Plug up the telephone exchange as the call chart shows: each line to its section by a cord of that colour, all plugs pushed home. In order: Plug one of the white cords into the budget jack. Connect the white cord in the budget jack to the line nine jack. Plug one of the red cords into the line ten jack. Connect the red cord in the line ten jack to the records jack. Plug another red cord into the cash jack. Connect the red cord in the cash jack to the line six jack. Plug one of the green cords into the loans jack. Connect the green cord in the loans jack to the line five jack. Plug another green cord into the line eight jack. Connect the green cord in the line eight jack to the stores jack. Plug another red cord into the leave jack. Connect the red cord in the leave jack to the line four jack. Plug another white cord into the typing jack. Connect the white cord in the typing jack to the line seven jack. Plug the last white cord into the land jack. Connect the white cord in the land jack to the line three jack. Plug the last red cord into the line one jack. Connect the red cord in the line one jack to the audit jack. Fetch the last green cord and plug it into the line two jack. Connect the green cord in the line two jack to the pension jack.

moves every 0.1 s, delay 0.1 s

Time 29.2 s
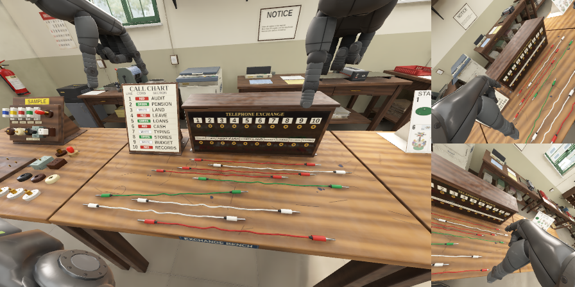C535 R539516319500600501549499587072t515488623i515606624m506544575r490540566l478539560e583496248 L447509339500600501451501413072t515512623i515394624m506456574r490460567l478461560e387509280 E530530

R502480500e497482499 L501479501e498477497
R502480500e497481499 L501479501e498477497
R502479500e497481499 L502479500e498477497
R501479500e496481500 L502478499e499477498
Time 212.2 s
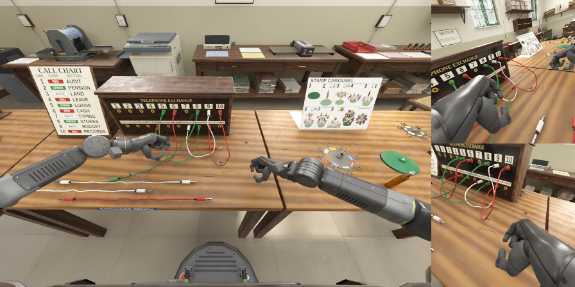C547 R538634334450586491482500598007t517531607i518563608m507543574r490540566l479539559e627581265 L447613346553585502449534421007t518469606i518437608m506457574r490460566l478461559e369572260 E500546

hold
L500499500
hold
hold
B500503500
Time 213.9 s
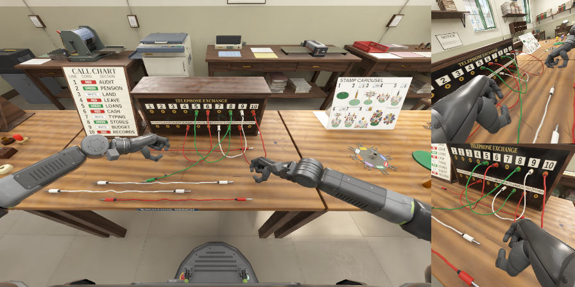C547 R538635335450586491482500598007t517531607i518563608m507543574r490540566l479539559e626581266 L447613345552585502446535423007t518469606i518437608m506457574r490460566l478461559e369573261 E500546

B501567500
B501567499
B500568499
B500566500
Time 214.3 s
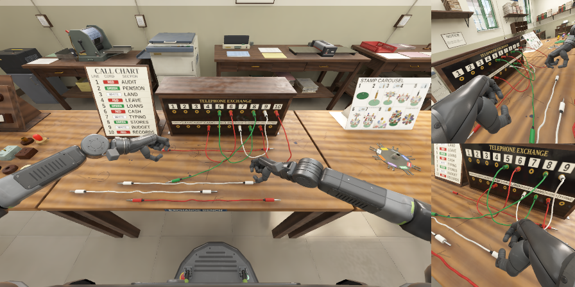C547 R538635334450586491482500598007t517531607i518563608m507543574r490540566l479539559e627581265 L447613345552585502446535423007t518469606i518437608m506457574r490460566l478461559e369573260 E500546

B501566500
B501564500
B501561500
B501557500
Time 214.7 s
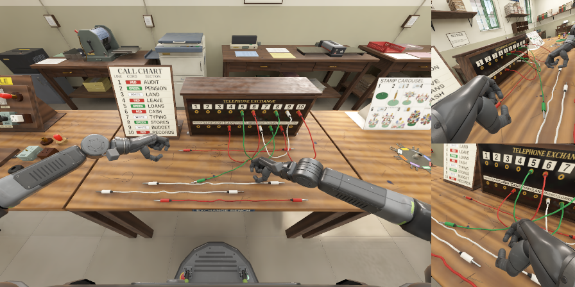C547 R538634334450586491482500598007t517531607i518563608m507543574r490540566l479539559e627581265 L447613345552585502446535423007t518469606i518437608m506457574r490460566l478461559e370573260 E500546

B501554499
B500549499
B500543500
B500537500
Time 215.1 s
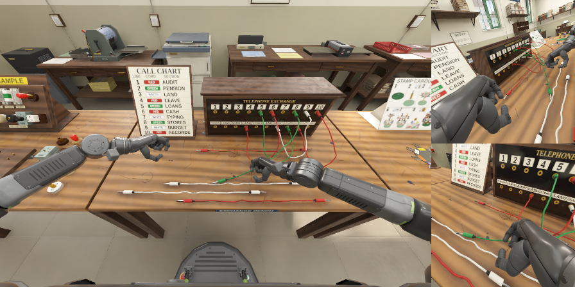C547 R538634335450586491482500598007t517531607i518563608m507543574r490540566l479539559e628581265 L447613345553585502446535423007t518469606i518437608m506457574r490460566l478461559e370573260 E500546

B501531500
B501525500
B500518500
B500511500
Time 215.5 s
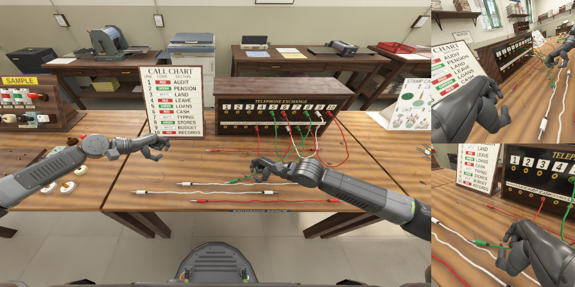C547 R538635334450586491482500598007t517531607i518563608m507543574r490540566l479539559e628581265 L447613345552585502446535423007t518469606i518437608m506457574r490460566l478461559e370573260 E500546

hold
hold
hold
R493507501500498500500i500499499
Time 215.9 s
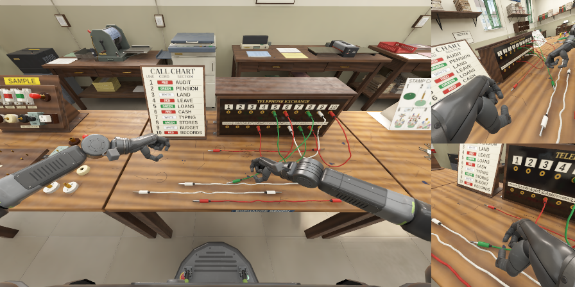C547 R538635335450586491482500598007t517531607i518563608m507543574r490540566l479539559e627581265 L447613345552585502446535423007t518469606i518437608m506457574r490460566l478461559e369573261 E500546

R484514503500495500500t501502498i501496498m500500499r500500499l500500499
R479521504500494500500t500499500i500499500m499500500r500500501l500500501
R480522505500494500500t500502499i500497499m500500499r500500499l500500499
R482521504500494500500t500500501i500500501m500500501r500500501l500500501
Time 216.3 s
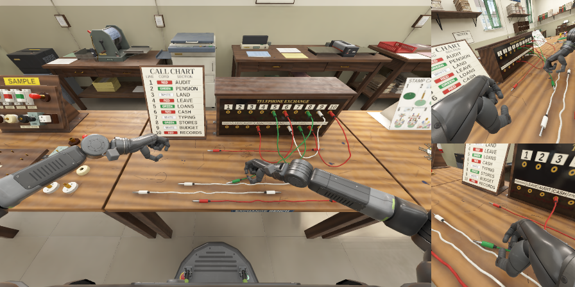C547 R531643336451586487475500597005t517532606i518561607m506543573r490540566l479539559e622587270 L447613345552585502446535423007t518469606i518437608m506457574r490460566l478461559e369573260 E500546

R487516503500495500500t500502499i500498499m500501500r500501500l501500500
R493514501t500500501i500501501m500500501r500500501l500500501
R497511501m500500501
R498507503
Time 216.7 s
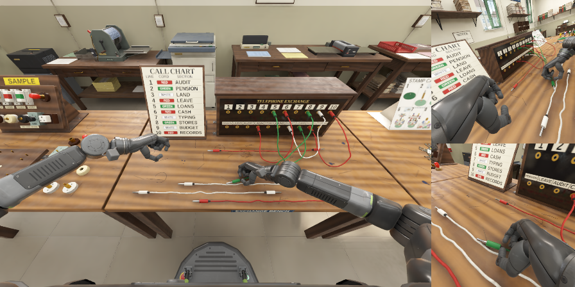C547 R527649337451586484470500595004t517533606i518561608m506543574r490540566l478539560e618591273 L447613345552585502446535423007t518469606i518437608m506457574r490460566l478461559e369573260 E500546

R498504505
R500505504
R500506502
R501505500
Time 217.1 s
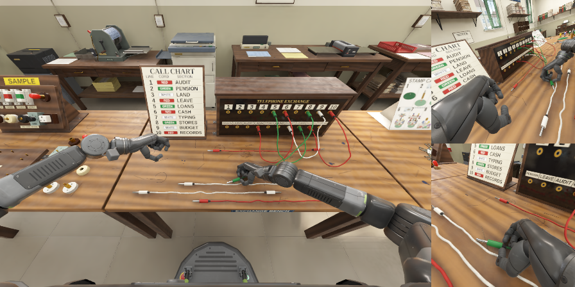C547 R526651338451586485470500596005t518533607i518561608m506543574r490540566l478539560e617592274 L447613345552585502446535423007t518469606i518437608m506457574r490460566l478461559e369573260 E500546

hold
hold
Rt499503500i500497500
Rt499505500i500495500
hold
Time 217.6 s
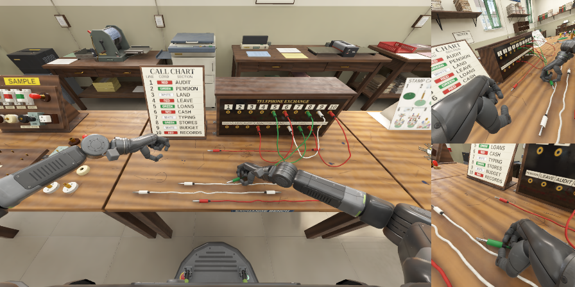C547 R526651338451586485470500595003t518533607i518560608m506543574r490540566l478539560e617592274 L447613345552585502446535423007t518469606i518437608m506457574r490460566l478461559e369573261 E500546

Ri501495500
Rt500501499i501498499r500500499l501500499
Rt500504497i501496497m500500497r500500498l501501498
R500502500t500505497i501495497r500500497l501500497
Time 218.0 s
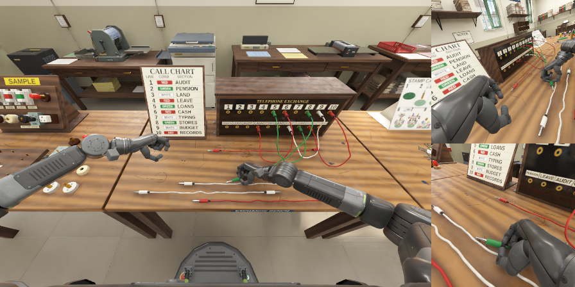C547 R526651338451586485470500596001t518534607i519557608m506543574r490540566l479539559e617592274 L447613345552585502446535423007t518469606i518437608m506457574r490460566l478461559e369573261 E500546

R500498500t500506497m500500497r500500497
R500494500t500507497i501494497m500500497r500500497l500500497
R500488500t500508497i501493497m500500497r500500497
R501483500t500507497i501494497m500500497r500500497l500501498
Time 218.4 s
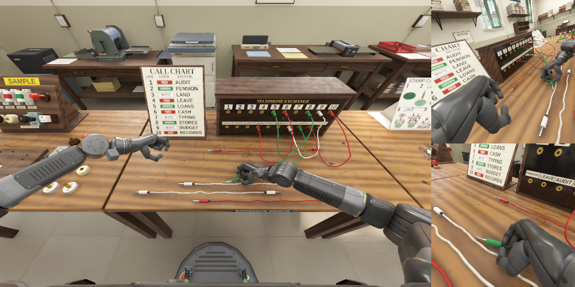C547 R526650338452586484470501596000t518536606i519555607m507543570r490540562l479539556e617591274 L447613345552585502446535423007t518469606i518437608m506457574r490460566l478461559e369573260 E500546

R501477499t500503499i500498499m500500497r500500497l501501498
R501475499m500500497r500501498l500501498
R500482500m500500497r500501498l500501498
Ri500497499m500501498
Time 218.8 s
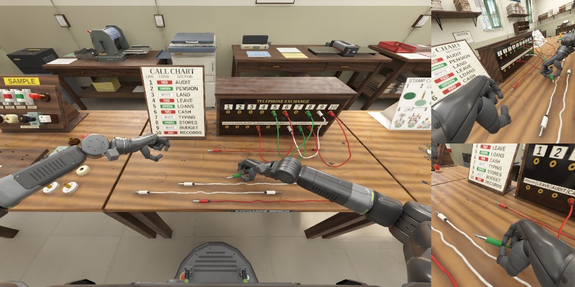C547 R526641338452586485471500596000t518537606i519555607m507543566r490540559l479540553e619588274 L447613345552585502446535423007t518469606i518437608m506457574r490460566l478461559e369573260 E500546

hold
Rr499502499
R500499499
R501498499t501504498i501496498
R504492498500506500500t501505498i501495498m500500499r500501499 L502499499
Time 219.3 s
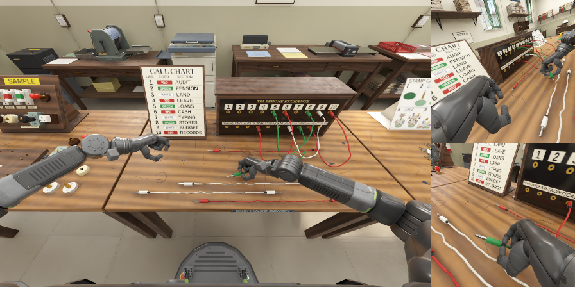C547 R526641338451586485470500596000t518537606i519555607m507544564r490542557l479541552e619588274 L447613345552585502446535423007t518469606i518437608m506457574r490460566l478461559e369573260 E500546

R508485497499514499500t501506497m500501499l500501499 L503499499
R513477494498524498500 L504498499
R517471494497531497500t501507497i501494497e504501490 L504498500
R521472494497535496500t501508496i501493496m500500499r500500499 L505499499
